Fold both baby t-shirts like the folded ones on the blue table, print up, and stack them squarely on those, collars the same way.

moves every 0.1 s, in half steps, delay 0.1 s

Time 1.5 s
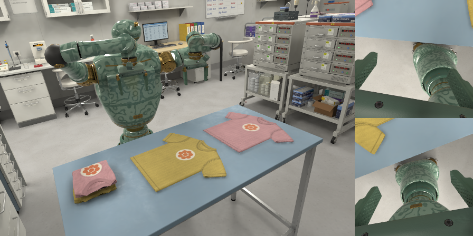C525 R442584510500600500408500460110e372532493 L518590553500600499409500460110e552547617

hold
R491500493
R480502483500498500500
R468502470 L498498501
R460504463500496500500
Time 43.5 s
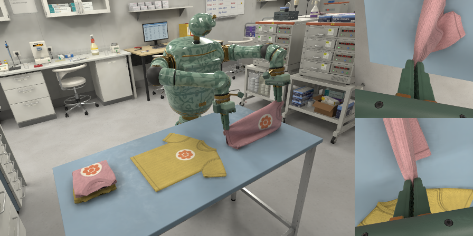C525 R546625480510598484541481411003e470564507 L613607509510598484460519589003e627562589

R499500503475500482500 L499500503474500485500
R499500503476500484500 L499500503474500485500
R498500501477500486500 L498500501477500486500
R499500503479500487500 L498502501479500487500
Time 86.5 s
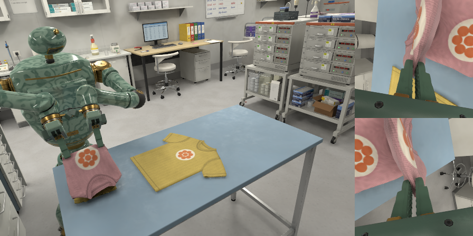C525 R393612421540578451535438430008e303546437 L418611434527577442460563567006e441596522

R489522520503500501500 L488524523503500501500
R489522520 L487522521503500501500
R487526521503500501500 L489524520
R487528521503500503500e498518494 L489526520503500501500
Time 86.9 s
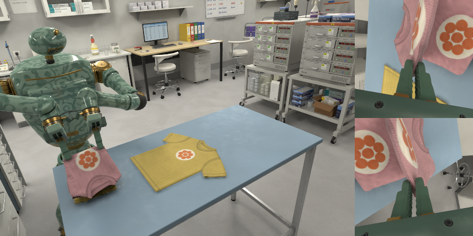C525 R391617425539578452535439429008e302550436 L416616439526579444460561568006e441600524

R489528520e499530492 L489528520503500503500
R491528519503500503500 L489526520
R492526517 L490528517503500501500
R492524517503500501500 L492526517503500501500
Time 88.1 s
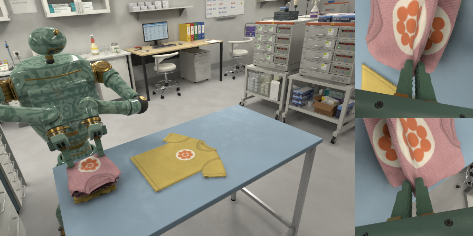C525 R386630433537581455537443427008e302560433 L411629447524581447458558570006e442607530

hold
R501500502 L500500500
R498506505 L498506505501502502500
R495514509501498502500 L495514509
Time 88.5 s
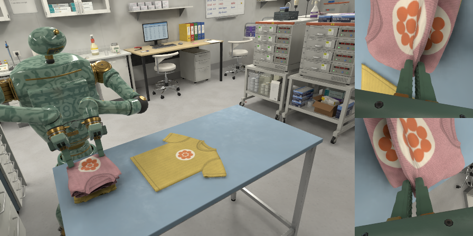C525 R387630433537581455537443427008e303560433 L411629447524582447458558570006e442607530

R494518511 L494516511
R495516509 L494516511
R494512507 L495512509
R496508506e499514498 L496508506
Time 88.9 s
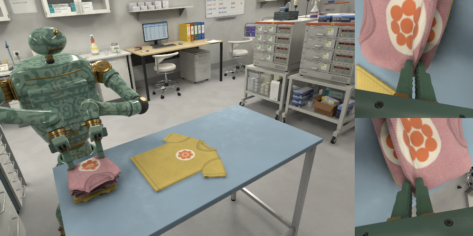C525 R386634435537582456538443427008e303562433 L410633449523582447458557571006e442609532

hold
R499502503
hold
hold
hold
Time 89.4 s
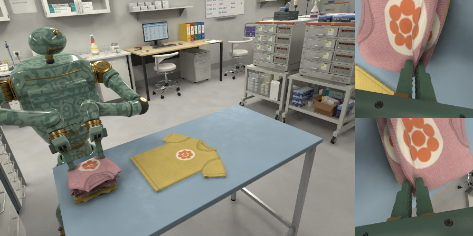C525 R385635435537582456538443427008e303564433 L410634449523582447458557571006e442610532

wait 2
R498498501499502498507 L499500503500500500509
R496498502499502498515 L500498504500500500517
R496494502 L500496504
R497490503498500501505 L498490505500500500505
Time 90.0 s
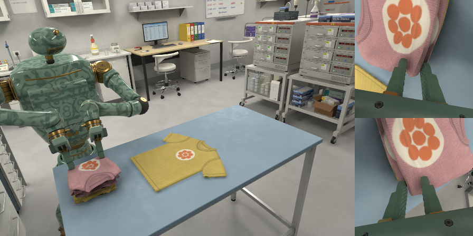C525 R385635435537581455537443427023e302564433 L410634449523582447458557571023e442610532

R496488506 L496488506
R496488511 L495486509
R494486511503500501500 L494484511503500501500
R492482512 L492482512
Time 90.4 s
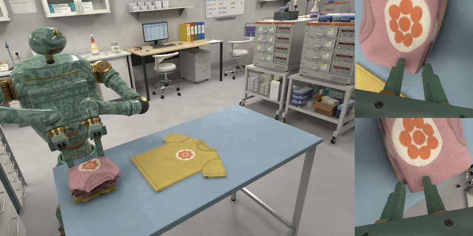C525 R384633437537581455537443427028e302562433 L409631451523582447458557571028e442609532

R492482512503500503500 L492482512503500501500
R493484514505500502503 L494484511505500502503
R494484511505500502500 L496484511506500504500
R494484511506500504500 L493482509506500504503
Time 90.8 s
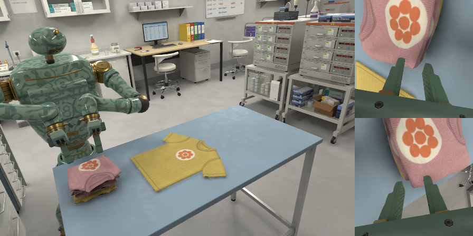C525 R383629439536583458538446425031e301560433 L408628453522584450458554573031e443607531

R494480511507498506500 L494480511508500503500
R495478509509498505500 L493478509509500505500e502484488
R496476506509500507500 L496476506509500507500
R498474505512500508504 L496474506512500508503
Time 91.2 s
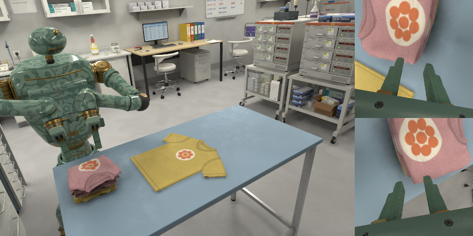C525 R382625441533586462540451423031e300558433 L407624455519587454456549575033e444603529

R498472505514500507500 L500472504514500507500
R498470505515500509500 L497470503515502509500
R497470503515498511500 L499470503515502511500
R500470504515498511503 L499470503515500511500
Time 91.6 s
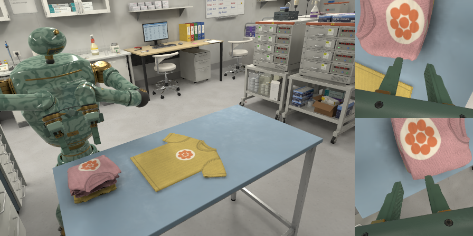C525 R381620442528592471543461418035e299555434 L406618456513592463454538580036e445597526

R499472503515500509500 L499472503515500511500
R498474501515500509500 L498476501515500509503
R498484501 L500484500
hold
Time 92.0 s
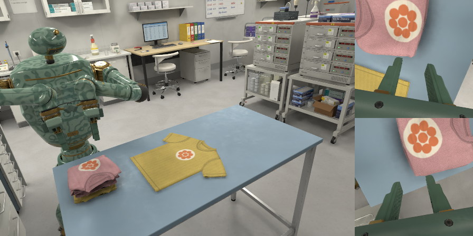C525 R381614442522596481546473415038e300552434 L406613456506596473452526583039e445589523

R501500502500500500500
hold
hold
R498498501
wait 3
R495496489503500501500 L506496498503500501500
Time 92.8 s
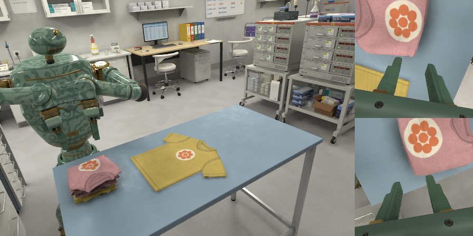C525 R381614442521596482546474415038e300552434 L406613456506596473452526583039e445588523

R490490476504498505500 L515492494505500502500
R485486465505498507500 L521488489508500503500
R485484461505498507500 L525486487510500502500
R483482455506498508500 L529484486510498502500
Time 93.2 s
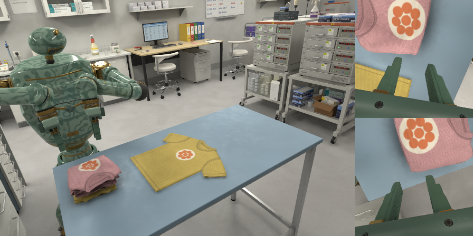C525 R380612438519597484547477415038e298551434 L409611454505597477451523584039e445586522

R481482450506498508500 L530482485510498502500e493484488
R479480446506498508500 L533482481510498502500
R478480444508498509500 L533480481510498502500
R476478445508498509500 L533480481512498502500
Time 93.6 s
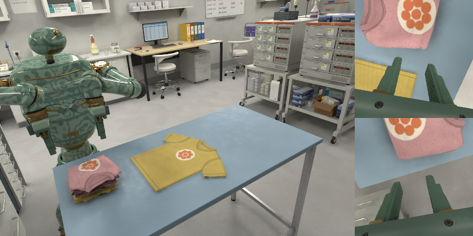C525 R376609427513598489550484415038e296550434 L415608451503599484450515585039e444582520

R479478446507498510500 L534482483512498502500
R479478446506498508500 L534482483510498502500
R480482448506498508500 L534482483510498502500
R482482453506500508500 L530484483510498502500
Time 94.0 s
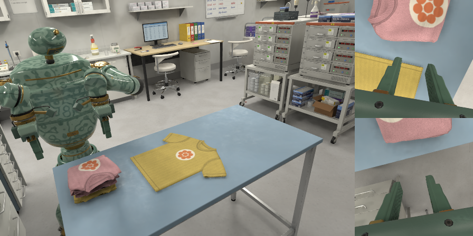C525 R371605415507600495552492415038e297548435 L423605447502600493449507585039e442576517

R484482457506500508500 L527486486509498501500
R487484464505498507500 L521486489506498499500
R488488472 L518488492504500500500e487476490
R493494483501500502500 L511492495503500501500e493482494
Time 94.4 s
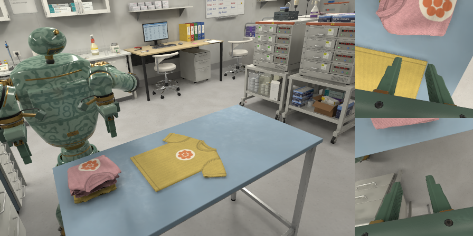C525 R368601406501600500553499415038e301547436 L429602444500600500447500585039e437571513

L504496498
hold
R498498501
hold
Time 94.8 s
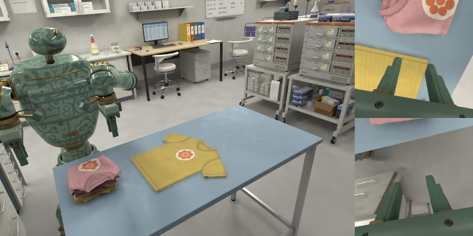C525 R367601404500600500553500415038e302547437 L430601443500600501447499585039e436569512

hold
R514514503495500498497 L506514498495500498497
R528528503491502495496 L512528493491502495496
R535536505491502493500 L518538490491502493500
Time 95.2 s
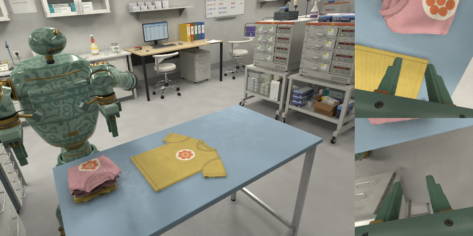C525 R368602404501600499553499415035e302547436 L430602443500600499447501585036e437570512

R535536505491502493500 L515536489488502492500
R533538506489502494500 L513538490488502492500
R532538504489502494497 L513538490489502494496
R532538504491502493500 L513540490491502495500
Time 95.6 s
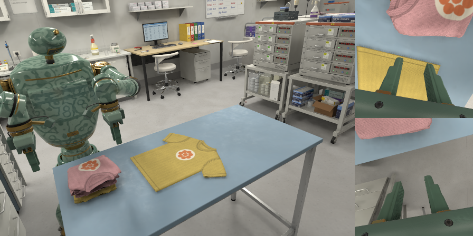C525 R375610405505600492551491415034e305551436 L433610440505600492449510586035e439578514

R530540504493502494500 L511538491491502495500
R528538503494502496500 L509538492493500494500
R523538503 L508538492
R521540504497500499500 L505538491497500499500
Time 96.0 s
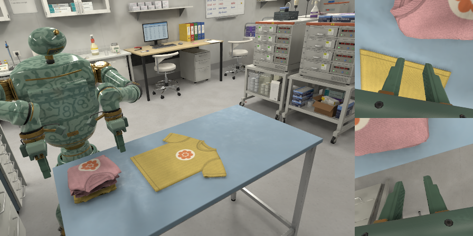C525 R381618405508599486550484415031e308557435 L436618438509599486450516585031e439585516

R516542502 L503538492
R514540503 L502538495
R512538502499500498500 L503536497
R510534502 L500532496
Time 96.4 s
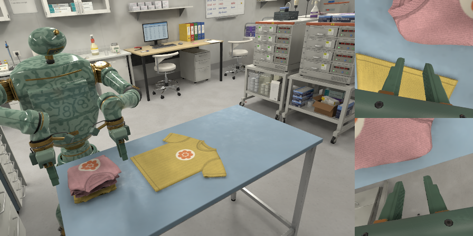C525 R385627406508599485550483415031e312562436 L437627437509598485451517585031e438589516

R510530502 L498528496
R509524505 L497522497
R507518506 L494516496
R507512506 L489510494
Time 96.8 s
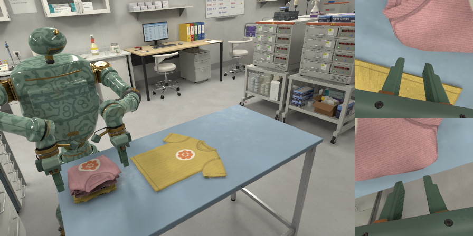C525 R388634406509598485550483415031e315566437 L437633436509598485451517585031e436592516

R507508506 L486506493
R507502506 L486502493
R507500506 L486500493
R504498505 L486498493
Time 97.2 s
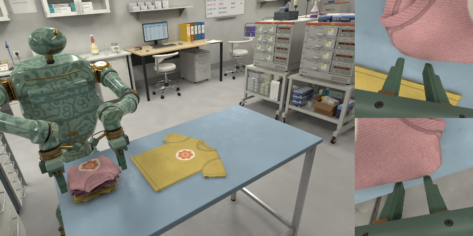C525 R389636407509598485549483415031e316567437 L435635434509598485450517585031e434593514

R504498505 L486498493
R504498505 L486498493
R506498504 L486498493
R506498504500500500497 L486498493
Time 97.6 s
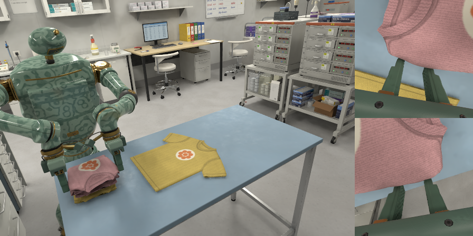C525 R390636408509598485550483415031e317567437 L432635432509598485451518585031e432592513

R504498505500500500496 L486498493
R504498505 L486498493
R504498505500500500503 L486498493
R504498505 L488500492
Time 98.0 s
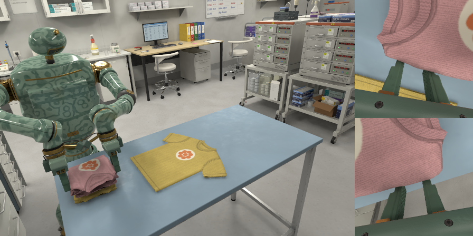C525 R391636408509598485549483415027e318568438 L430635431509598485451518585031e430592511

R503500503 L489500494
L492498497
hold
hold
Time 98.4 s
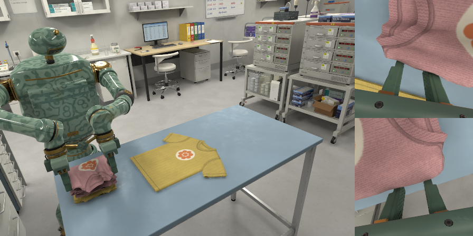C525 R392636409509599485549483415030e319568438 L427635429509598485451518585031e429591510

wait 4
R496498500 L504500505
R493498499 L510500509
R492498497 L513498510
R491498495 L513498510
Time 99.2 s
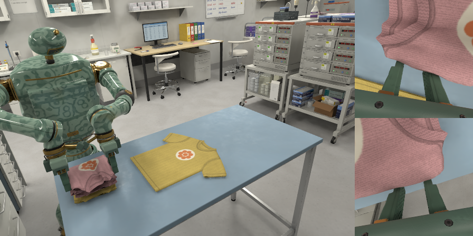C525 R391636409509599485549483415030e318568438 L428635430509598485451518585031e429592510

R489498494 L515498511
R489496494 L516498513
R486494493 L516494513
R486490493 L519490514
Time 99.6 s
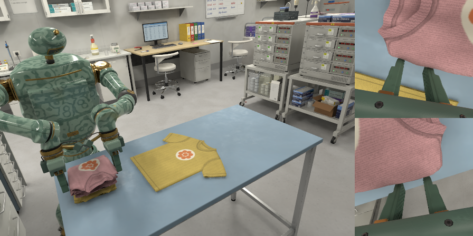C525 R390636407509598485550483415030e317567437 L431635432509598485451518585031e432592512

R483484492 L516484513
R483478492 L513478510
R480468493 L506470508
R479460496 L499462507
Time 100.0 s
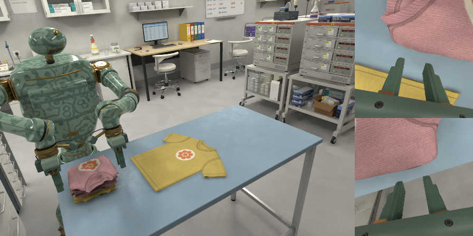C525 R386633405509598485549483415030e314565436 L435632434509598485450518585031e435591514

R476448499 L495452509
R474442500 L494446511
R474440500 L493446514
R475444502 L490446513503502501500
